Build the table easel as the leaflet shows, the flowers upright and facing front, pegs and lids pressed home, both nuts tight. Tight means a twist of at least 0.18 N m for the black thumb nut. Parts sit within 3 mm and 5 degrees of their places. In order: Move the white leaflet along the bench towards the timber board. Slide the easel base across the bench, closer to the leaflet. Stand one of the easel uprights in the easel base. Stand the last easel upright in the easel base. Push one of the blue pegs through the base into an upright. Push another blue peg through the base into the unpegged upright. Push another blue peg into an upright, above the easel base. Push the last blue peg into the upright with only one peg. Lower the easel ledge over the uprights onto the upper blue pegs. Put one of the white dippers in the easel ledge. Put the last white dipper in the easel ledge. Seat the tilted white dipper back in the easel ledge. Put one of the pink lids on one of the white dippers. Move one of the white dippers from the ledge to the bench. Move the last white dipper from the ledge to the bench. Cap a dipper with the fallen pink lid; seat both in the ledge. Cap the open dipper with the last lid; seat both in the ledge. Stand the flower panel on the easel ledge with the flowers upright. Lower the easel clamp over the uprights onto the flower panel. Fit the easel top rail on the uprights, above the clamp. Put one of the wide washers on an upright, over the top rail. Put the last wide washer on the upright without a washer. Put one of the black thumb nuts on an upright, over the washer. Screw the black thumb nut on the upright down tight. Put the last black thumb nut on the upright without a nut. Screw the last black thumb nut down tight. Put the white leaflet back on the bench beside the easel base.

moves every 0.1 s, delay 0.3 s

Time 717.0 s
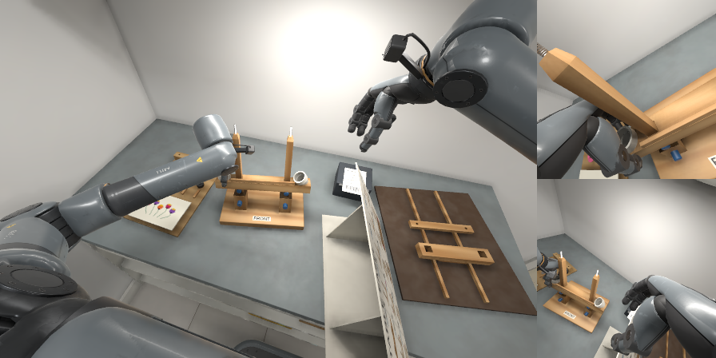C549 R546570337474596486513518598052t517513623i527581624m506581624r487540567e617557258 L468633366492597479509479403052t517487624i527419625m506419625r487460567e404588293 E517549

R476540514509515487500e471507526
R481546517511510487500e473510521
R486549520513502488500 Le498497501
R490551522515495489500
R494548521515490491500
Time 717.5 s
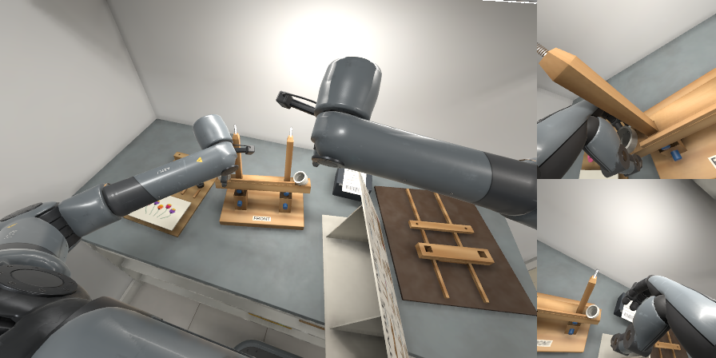C549 R531588344494600504547499588052t517512623i527581624m506581624r487540567e603557275 L468633366492597479509479403052t517487624i527419625m506419625r487460567e405588293 E517549

R496542519513487493500
R498532515510488496500e502509496
R500520509506491498500
R501510505503495499500
R501504501
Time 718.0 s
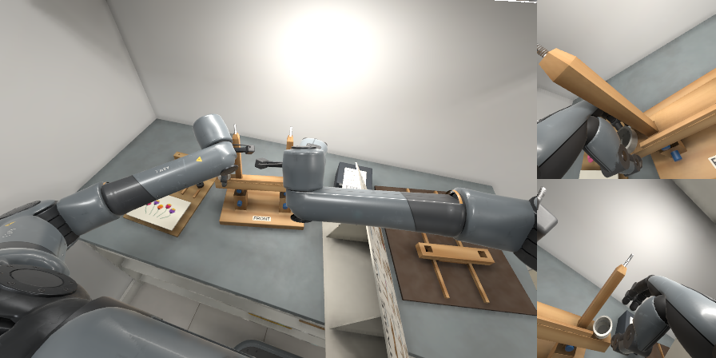C549 R527612356510595529533469589052t517512623i527581624m506581624r487540567e595565279 L468633366492597479509480403052t517487624i527419625m506419625r487460567e404587293 E517549

R501501500
hold
hold
Re500490503
Re499476507
Re497465509
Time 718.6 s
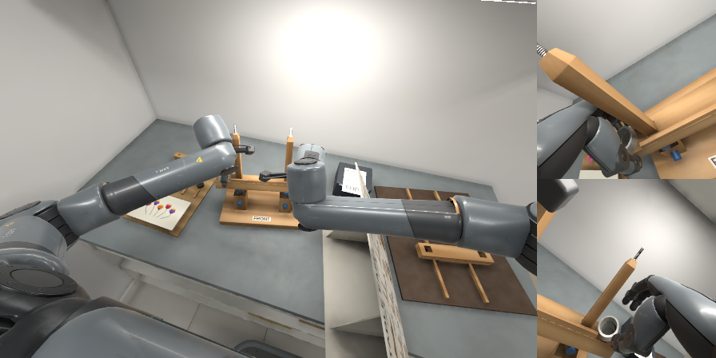C549 R527617358509594534527465590052t517512623i527581624m506581624r487540567e596566278 L468633366492597479509479403052t517487624i527419625m506419625r487460567e404587293 E517549

Re494462509
Re491463509
Re487462508
Re484462507
Re484464505
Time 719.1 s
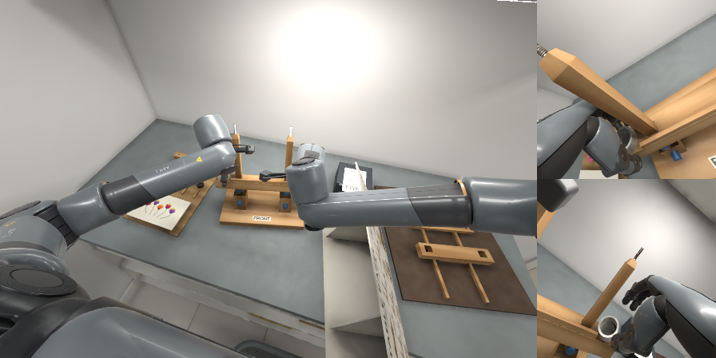C549 R527616358509593534526465590052t517512623i527581624m506581624r487540567e594553281 L468633366492597479509479403052t517487624i527419625m506419625r487460567e404587293 E517549

Re483470504
R501499500
Re497493500
hold
hold
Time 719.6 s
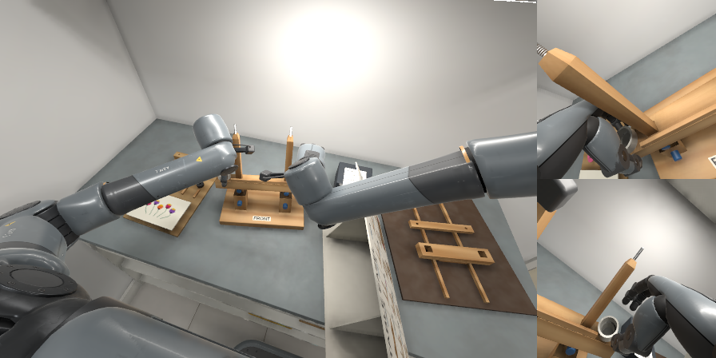C549 R527617358509594534527465590052t517512623i527581624m506581624r487540567e586534285 L468633366492597479509479403052t517487624i527419625m506419625r487460567e404587293 E517549

hold
R498502500
R498505500
R497508501499500500500
R496510502
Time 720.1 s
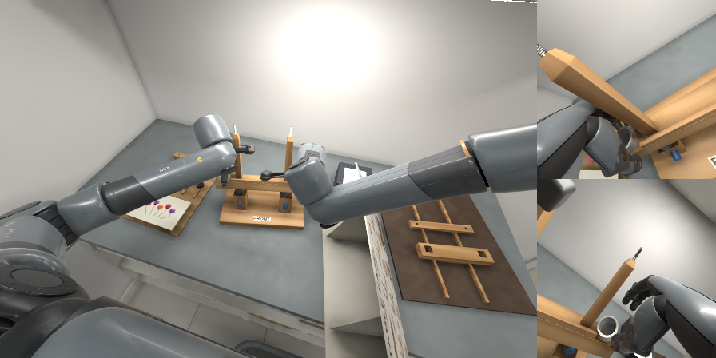C549 R527616358509594534526465590052t517512623i527581624m506581624r487540567e585532285 L468633366492597479509479403052t517487624i527419625m506419625r487460567e404587293 E517549

R496511502499499500500
R496512502499499500500
R498511503499500500500
R500509503e496503502
R501508503
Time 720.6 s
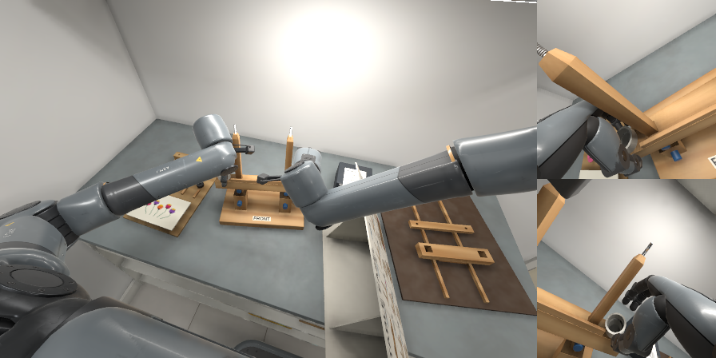C549 R525621359509594533526466591052t517512623i527581624m506581624r487540567e583536286 L468633366492597479509479403052t517487624i527419625m506419625r487460567e404587293 E517549

R501507502
R500506501
R500504501
hold
hold
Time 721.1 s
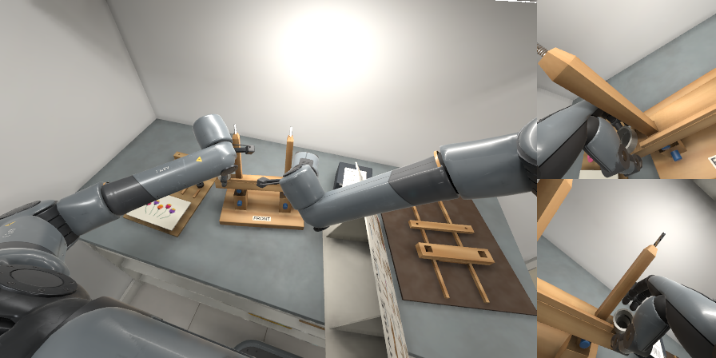C549 R525626360509594532526467591052t517512623i527581624m506581624r487540567e582539287 L468633366492597479509479403052t517487624i527419625m506419625r487460567e404587293 E517549

hold
R500500500
Rt500503500i500497500m500497500
R500501500t500505500i500495500m500495500
Rt500505500m500495500
Rt500505500i500495500m500495500
Rt500504500i500495500m500495500
Rt500504500m500495500
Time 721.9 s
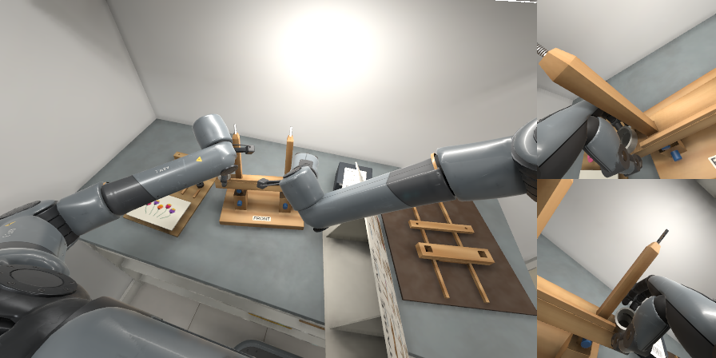C549 R525627361509594532526467591048t517515623i526579624m506578624r487540567e581540288 L468633366492597479509479403052t517487624i527419625m506419625r487460567e404587293 E517549

Rt500503500i500496500m500495500
Rt500499500i500496500m500501500
Ri500496500m500501500
Rt500501500i500501500m500499500
Rt500507499i500499500m500496499r500500499
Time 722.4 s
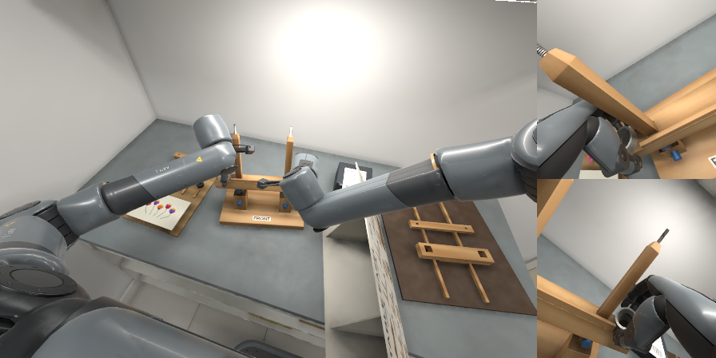C549 R525627361509594532526467591036t517519624i526571624m506572625r487540567e581540288 L468633366492597479509479403052t517487624i527419625m506419625r487460567e404587293 E517549

Rt501508499m500495499r500500497
Rt500505499m500497499
Rt500505499i500497499m500496499r500500497
Rt500506499m500495499r500500497
Rr500500497
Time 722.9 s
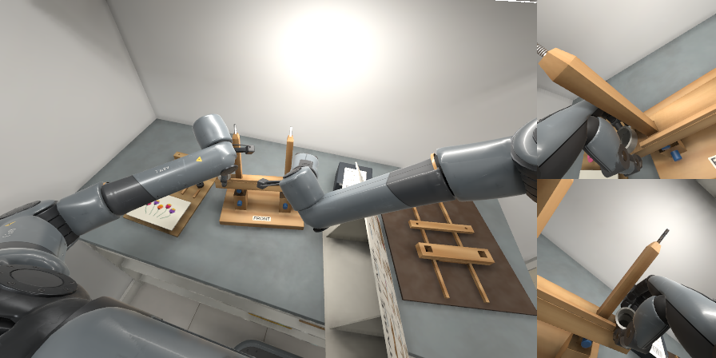C549 R525627361509594532526467591035t517521623i526571625m506572625r487540565e581540288 L468633366492597479509479403052t517487624i527419625m506419625r487460567e404587293 E517549

Rr500500497
Rt501507499r500500497
R500499500
R500497501r500501498
R500495501499500501500i500497500
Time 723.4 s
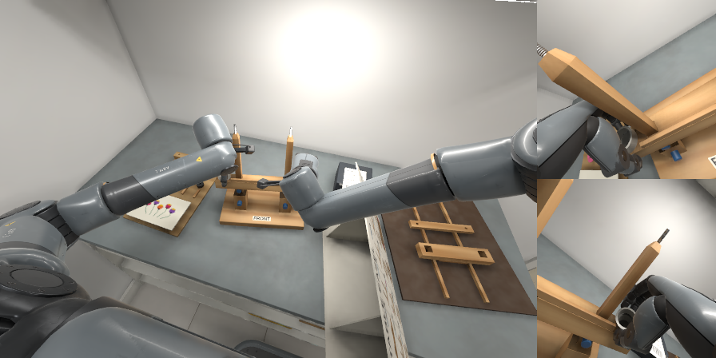C549 R525627361509594532526467591034t517520623i526570624m506571625r487540561e581540288 L468633366492597479509479403052t517487624i527419625m506419625r487460567e404587293 E517549

R501494501498500503500t501508499r500501498
R502495502496501506500r500501499
R503497503493502509500r500501499
R504498504491503511500m500495498r500501499
R504498504490503512500r500501499e510495495
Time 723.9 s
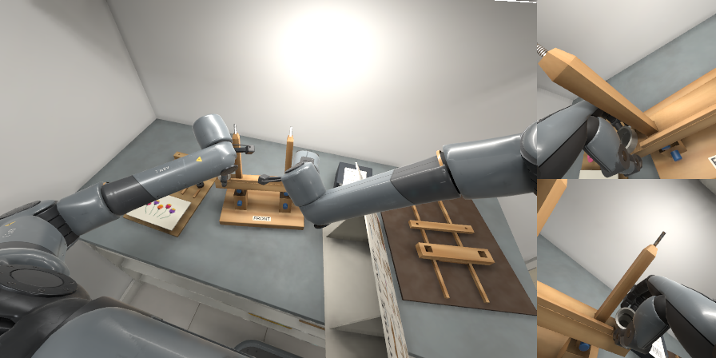C549 R525625361506595530527470592034t517521623i526570625m506571625r487541558e582539287 L468633366492597479509479403052t517487624i527419625m506419625r487460567e404587293 E517549

R504498503489503513500e509494495
R504498504490503513500t500509499i500496499
R504499504490503513500
R505499504490503513500
R505499503490503512500
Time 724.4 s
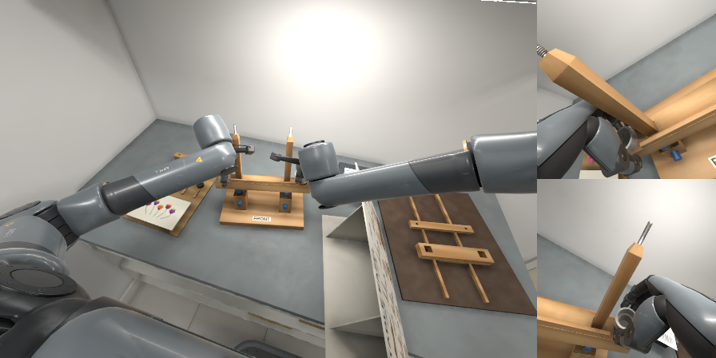C549 R527625362485598512536494593034t517521623i526570625m506571624r486543556e588537284 L468633366492597479509479403052t517487624i527419625m506419625r487460567e404587293 E517549

R504499503491503511500
R502499502493502508500
R502499501496501505500
R501500500498500503500e499496500
Re498497501
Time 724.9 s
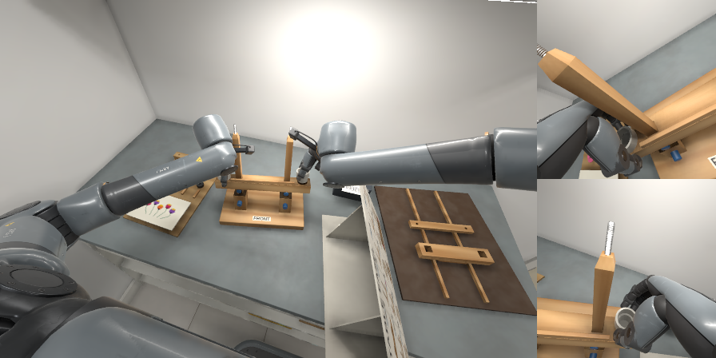C549 R528624364464593496540519590033t517521624i526570624m506571624r486543556e592537282 L468633366492597479509479403052t517487624i527419625m506419625r487460567e404587293 E517549

R500499500
hold
R500500500
R500500500499500499500
R501500499497500499500
R501499499498500499500
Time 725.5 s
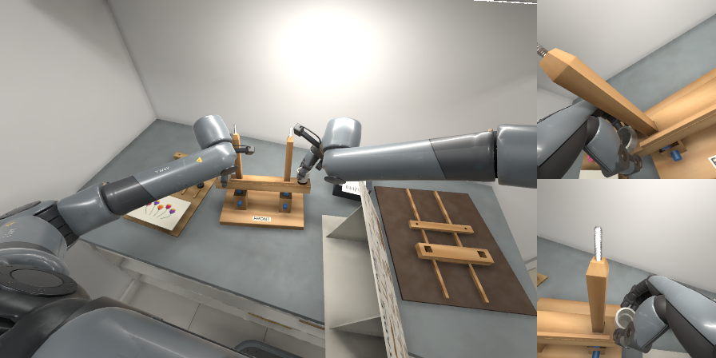C549 R528624364460591493539523589033t517521624i526570624m506571624r486543556e592537282 L468633366492597479509479403052t517487624i527419625m506419625r487460567e404587293 E517549

R500499500499500499500
hold
R500500500
hold
hold
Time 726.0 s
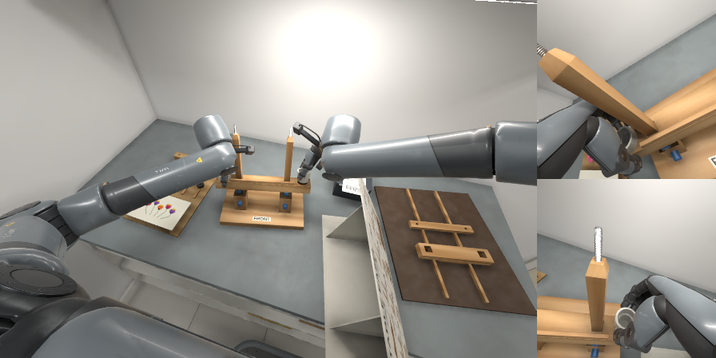C549 R529624364462592491539525588033t517521624i526570624m506571624r486543556e591536283 L468633366492597479509479403052t517487624i527419625m506419625r487460567e404587293 E517549

R500501499
R500502499
R500504499
R499506499
R499507498
R500506498
R500505498
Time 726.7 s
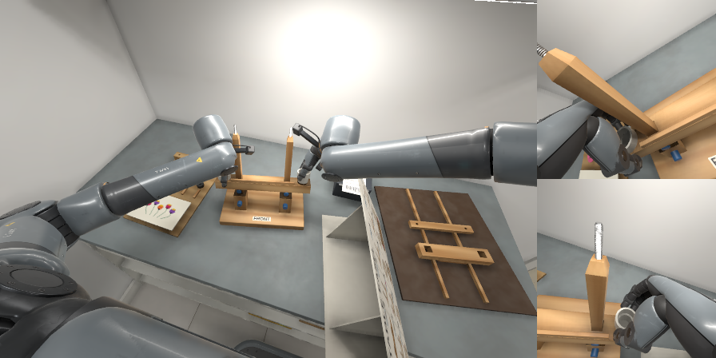C549 R529625364462592491539525588033t517521624i526570624m506571624r486543556e591537283 L468633366492597479509479403052t517487624i527419625m506419625r487460567e404587293 E517549

R500503499
hold
hold
hold
R500500499501500500500 L500498500
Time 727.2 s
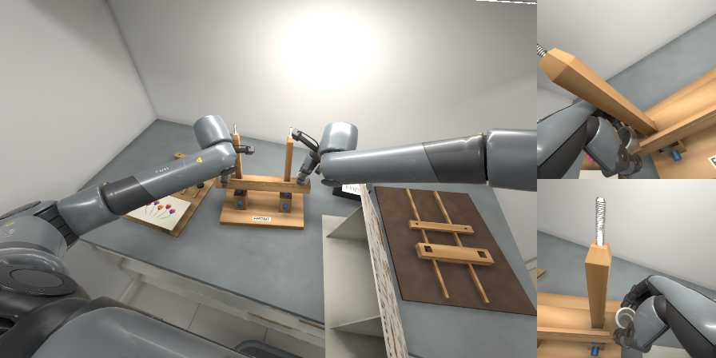C549 R528628363462592491539525588033t517521624i526570624m506571624r486543556e591538283 L468633366492597479509479403052t517487624i527419625m506419625r487460567e404587293 E517549

R500501498502500499500 L500496501
R500502497503500499500 L500494501
R500503497503500500500 L500495500
R500503498503500500500 L500496500
R500502498502500499500 L500497501t500497500i500503500m500503500
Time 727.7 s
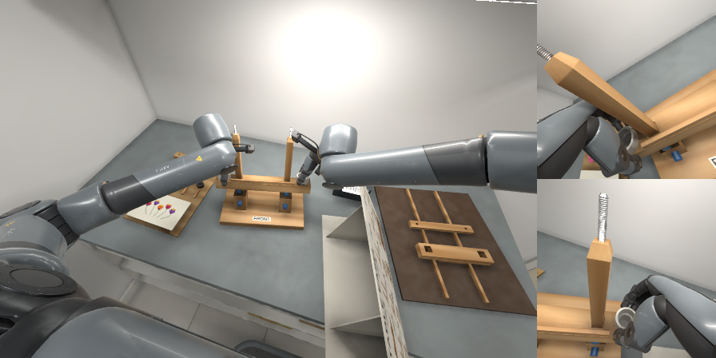C549 R528629363462592493540523589033t517521624i526570624m506571624r486543556e591539283 L468632366492597479509479403052t517487624i527419625m506419625r487460567e404587293 E517549

R500502498 Li500502500m500502500
R500503498501500500500 Lt500493499i500504499m500504499r500500498
Lt500499500i500501500m500501500r500499500
Rt502509498m500495499 Lr500500501
Lr500500501
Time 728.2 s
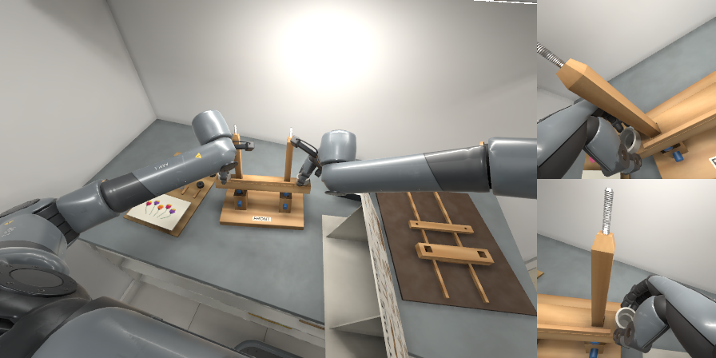C549 R528629362463593497540519590033t517521624i526570624m506571624r486543556e593540282 L468631366492597479509479403047t517485624i526421625m506421625r487460567e404586294 E517549

hold
Rt501507499m500496500
Rt500506500i500497500
Rt500504500i500498500m500497500r500500501
Rr500499502
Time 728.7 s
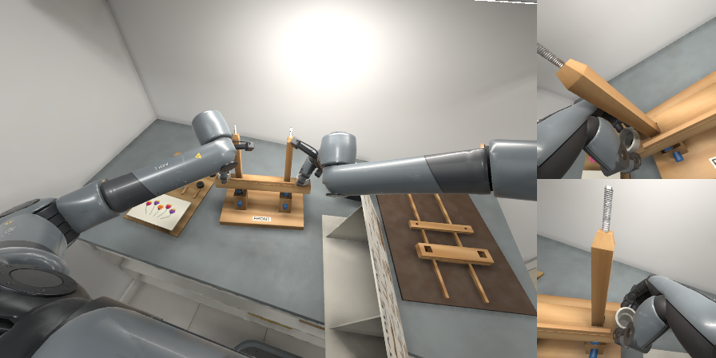C549 R528630362463593498540518590033t518521623i526570624m506571624r486543556e593540282 L468631366492597479509479403046t517484624i526422625m506422625r487460567e404586294 E517549

Rt500503499i500498499r500499503
Rm500498500r500499503
hold
Ri500499500r500499502
Rt500503500
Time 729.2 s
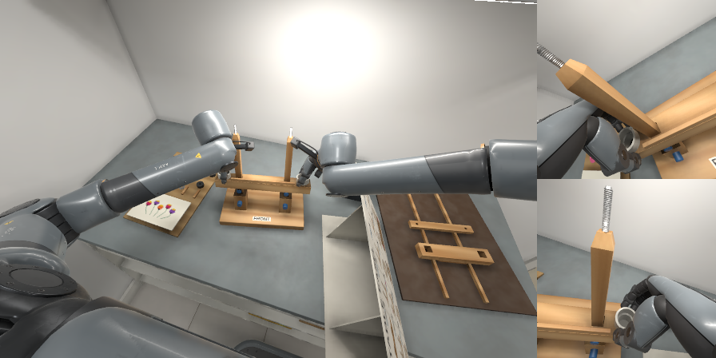C549 R528630362463593498540518590034t517520624i526570624m506571625r487542559e593540282 L468631366492597479509479403046t517484624i526422625m506422625r487460567e404586294 E517549

Rr500500502
hold
Rr500500501
hold
Rt500502500i500499500
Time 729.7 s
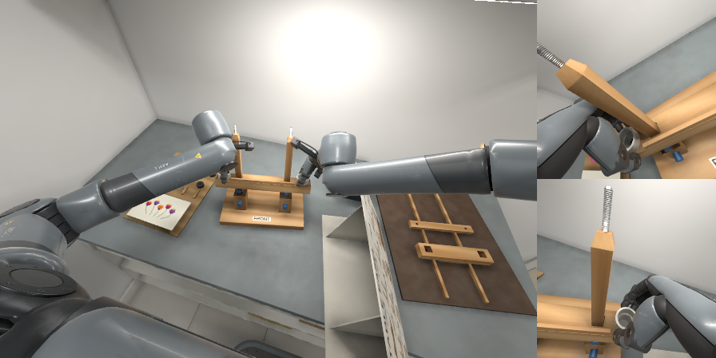C549 R528630362463593498540518590035t517520624i526571624m506572625r487541562e593540282 L468631366492597479509479403046t517484624i526422625m506422625r487460567e404586294 E517549

Rt500501500m500499500
Rt500499500i500501500m500501500
Rt500499500i500502500m500502500
Rt500498500i500502500m500502500
Rt500497500i500503500m500503501
Rt500497500i500503500m500504501
Rm500505501
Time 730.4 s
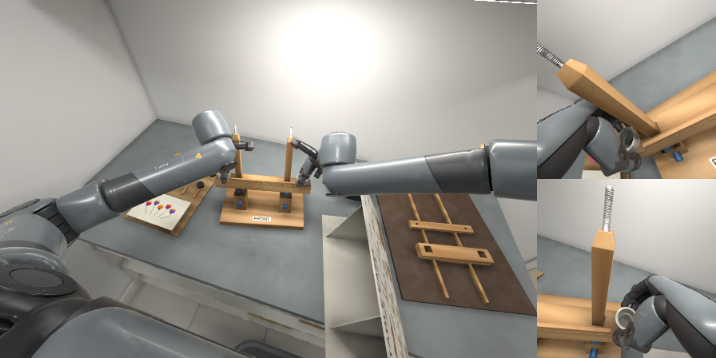C549 R528630362463593498540518590037t517519624i526572625m506573624r487541562e593540282 L468631366492597479509479403046t517484624i526422625m506422625r487460567e404586294 E517549

hold
Rm500504501
Rm500504501
Rm500504501
hold
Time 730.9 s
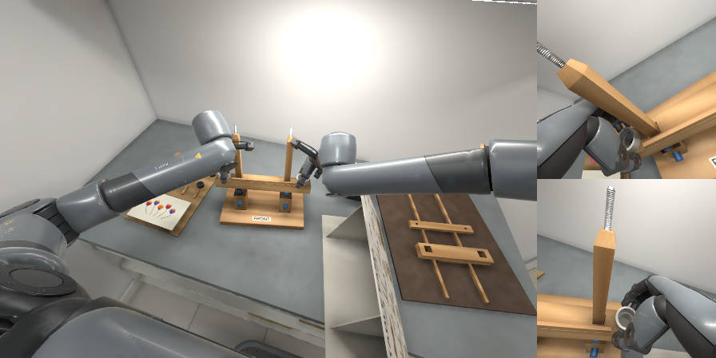C549 R528630362463593498540518590043t517516624i526575625m506575624r487541562e593540282 L468631366492597479509479403046t517484624i526422625m506422625r487460567e404586294 E517549

Rm500504501
Rm500504501
Rm500504501
R500501501m500504501
R500501502t500498500i500503500m500507501
R500500502r500500502
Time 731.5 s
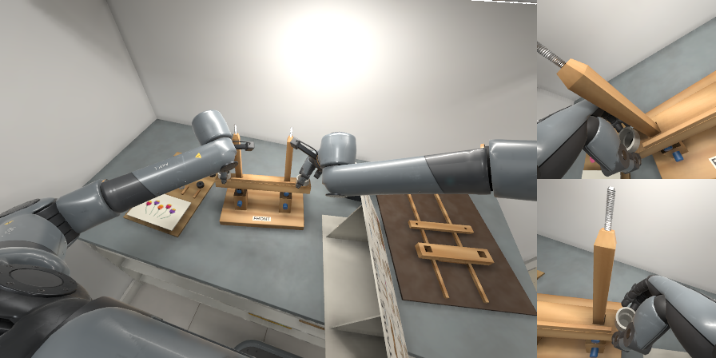C549 R528630362463593498540518590044t517516624i526575625m506576624r487541562e593540282 L468631366492597479509479403046t517484624i526422625m506422625r487460567e404586294 E517549

R500499502i500503500m500503500r500499503
R499498501m500498500r500499503
Rm500497500r500500502
hold
Rr500500501
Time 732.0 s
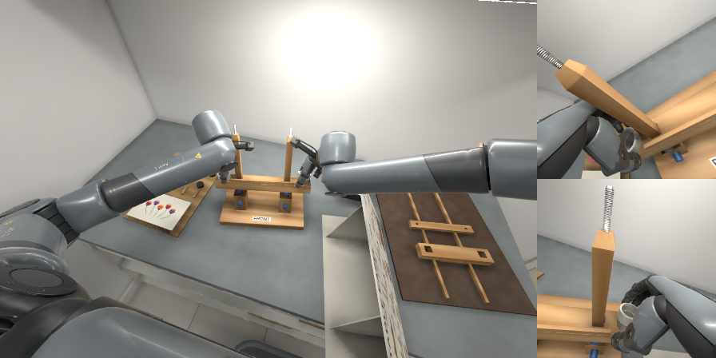C549 R528630362463593497540518590050t517514624i526578625m506583625r487540565e593540282 L468631366492597479509479403046t517484624i526422625m506422625r487460567e404586294 E517549

hold
hold
hold
R501498501496497499500
R501497502492494497500
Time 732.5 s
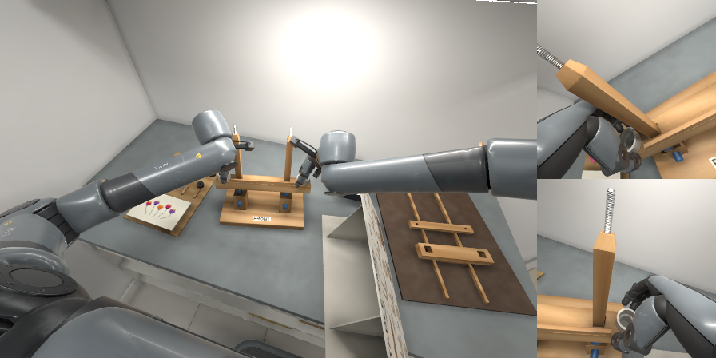C549 R528629362463593497540518590049t517514624i526579625m506580625r487540566e593540282 L468631366492597479509479403046t517484624i526422625m506422625r487460567e404586294 E517549

R500495503490492496500
R501494503489492496500
R501494503488491496500
R501494503487491496500e480501509
R500495503488491496500
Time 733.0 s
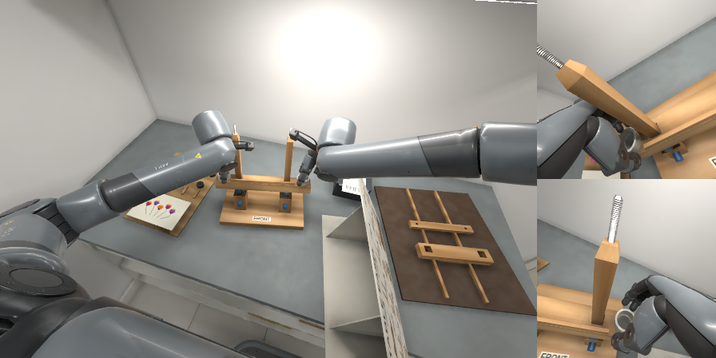C549 R528628363468593483532528590049t517514624i526579625m506580625r487540566e589537284 L468631366492597479509479403046t517484624i526422625m506422625r487460567e404586294 E517549

R499496502490492496500m500499499
R500498501494495498500t500505499i500498500m500497499
R500499501t500502500
R501501501t500502500i500499500m500499500
R501501501t500505500i500497500m500497500r500500499
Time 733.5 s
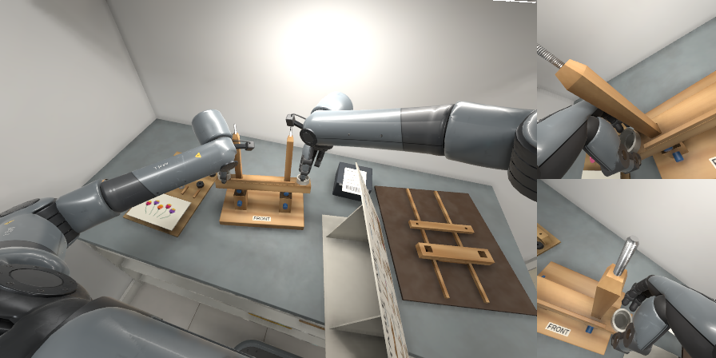C549 R529625363478589459521545587048t517514624i526579625m506579625r487540566e580538288 L468631366492597479509479403046t517484624i526422625m506422625r487460567e404586294 E517549

Rt500501500i500499500m500500501r500500501
R500500501t500504500i500497500m500498500r500500499
Rt500501500m500498500r500500501
Rt500504500i500495500m500495500
R500500500t500504500i500495500m500495500
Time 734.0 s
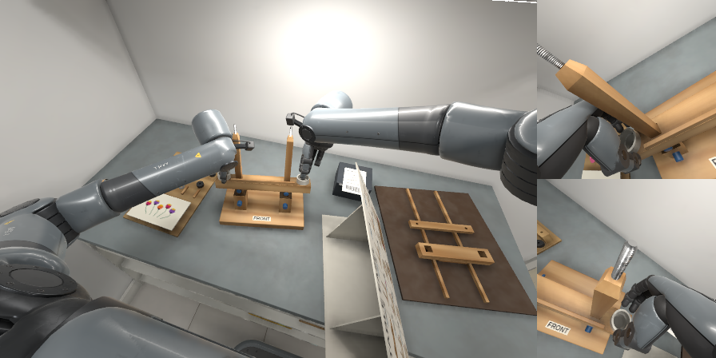C549 R529625364479589459521545587041t517519624i526576625m506576625r487540567e578539289 L468631366492597479509479403046t517484624i526422625m506422625r487460567e404586294 E517549

Rt500504500i500495500m500495500
Rt500504500i500495500m500495500
Rt500504500i500495500m500495500
Rt500504500i500495500m500495500
Rt500504500i500495500m500498500
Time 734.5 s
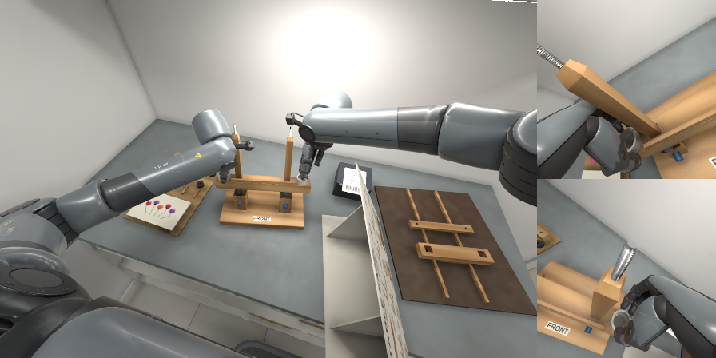C549 R529625364479589459521545587030t517524624i526569625m506570625r487540567e578540289 L468631366492597479509479403046t517484624i526422625m506422625r487460567e404586294 E517549

Rt500504500i500495500m500500499
Rt500504500i500495500m500501500
Rt500505500i500495500
Rt500505500i500495500
Rt500505500i499495500
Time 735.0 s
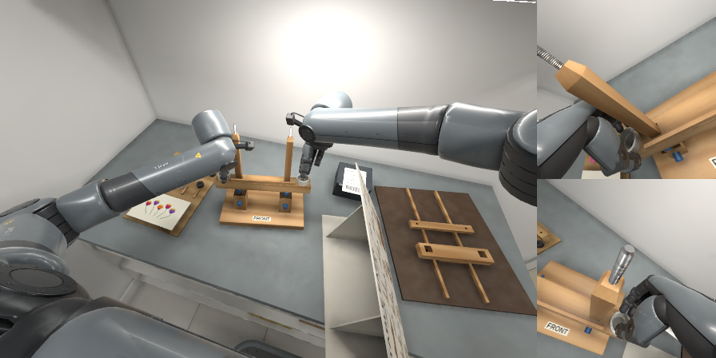C549 R529625364479589459521545587018t517530624i525562625m506567624r487540567e578540289 L468631366492597479509479403046t517484624i526422625m506422625r487460567e404586294 E517549

Rt500505500i499494500
Rt500505500i500495500
Rt500505500
Rt500505500
Rt500503499i500497499m500496499r500500499
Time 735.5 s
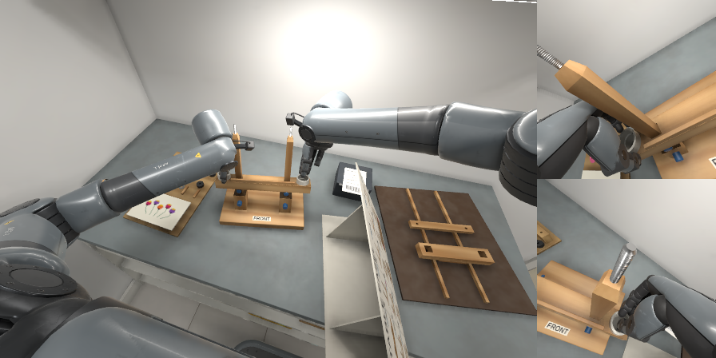C549 R529625364479589459521545587008t517537624i524554625m506568625r487540567e578540289 L468631366492597479509479403046t517484624i526422625m506422625r487460567e404586294 E517549

Rt501507497i500495498m500494498r500500497
Rt501506498i499494499
Rt500503499i500496499m500497500r500500497
Rm500499500r500500497
hold
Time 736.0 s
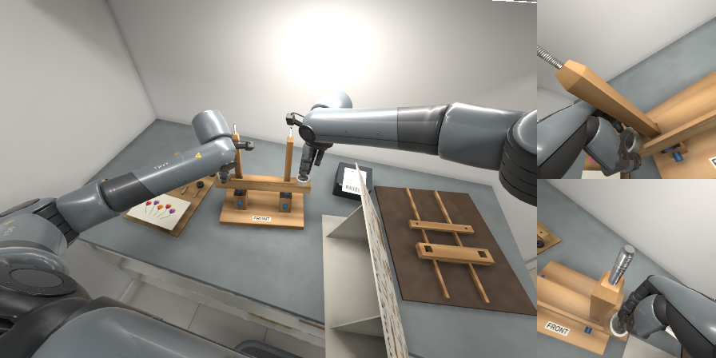C549 R529625364479589459521545587001t517541623i524552625m506565624r487540565e578540289 L468631366492597479509479403046t517484624i526422625m506422625r487460567e404586294 E517549

Ri500496499r500501498
hold
R500499500 Lt500503500i500498500m500498500
R500498500
R501496501 L500499500i500498500
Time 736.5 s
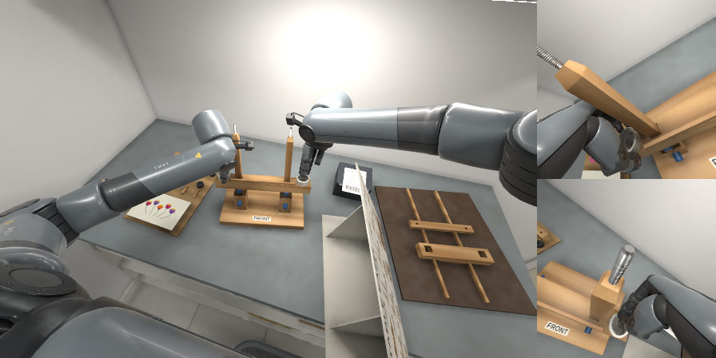C549 R529625364479589459521545587001t516540623i524551625m506564624r487541561e578540289 L468631366492597479509479403046t517484624i526422625m506422625r487460567e404586294 E517549

R502492503 L500497500
R503489505t501502499i500498499 L501493501
R503488506t501496500i501506501m500502501r500499503 L501488502
R503490505t500488500i501515501m500504501r500499505 L501483503
R501492503t501488500i502517500r500499505 L502480504
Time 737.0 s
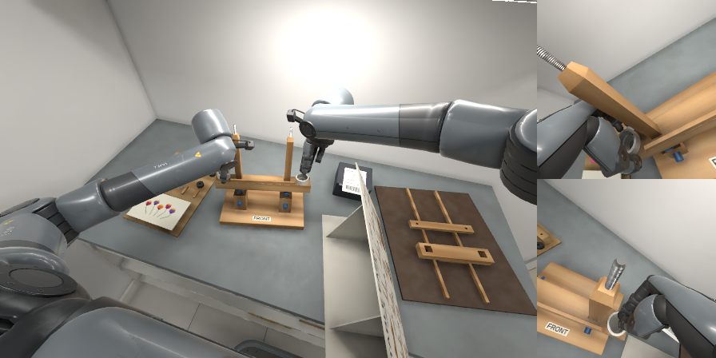C549 R530623365479589459521545587000t516540624i524551625m506563624r487541561e578539289 L468630366492597479509479403050t517487624i527420625m506420625r487460567e404586294 E517549

R501495502i501513499r500500503 L502482504
Rm500501500 L501486503
L500492501
hold
hold
